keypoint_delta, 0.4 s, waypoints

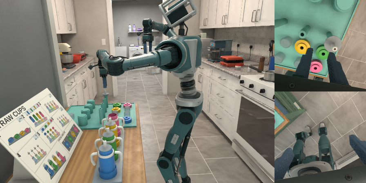R 79 151 1527, 0 100 0, 39 0 92, 110. L -230 341 1240, 1 100 0, -10 0 100, 30. Base. Camera 522, -1 30 95, 100 3 0

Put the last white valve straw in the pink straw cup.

L493509534500501499500501499 B500500500
